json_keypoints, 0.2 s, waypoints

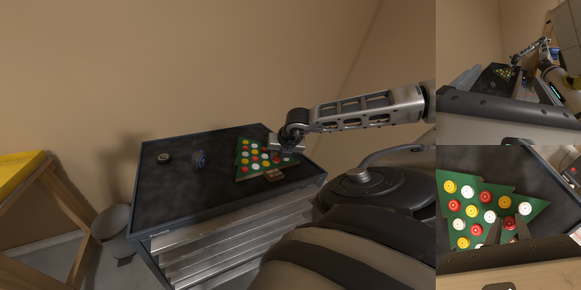R 280 -533 45, 26 -35 -90, -80 -59 0, 29. L 352 98 470, -9 -98 -18, -96 13 -25, 110. Base. Head -42 34. Camera 106 -60 402, 61 -55 -56, -67 -74 0
{"right": {"points": [248.6, -490.2, 152.6, 299.7, -517.9, 44.8, 260.2, -547.2, 44.7]}, "left": {"points": [362.1, 216.1, 491.1, 289.4, 106.9, 453.7, 414.2, 90.1, 485.7]}, "base": [0.0, 0.0, 0.000], "head": [-0.736, 0.599]}

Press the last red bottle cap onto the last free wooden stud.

{"right": {"points": [248.7, -489.9, 152.8, 288.1, -526.4, 45.1, 272.0, -538.3, 45.1]}, "left": {"points": [361.9, 216.4, 491.1, 289.2, 107.1, 453.7, 414.1, 90.4, 485.8]}}
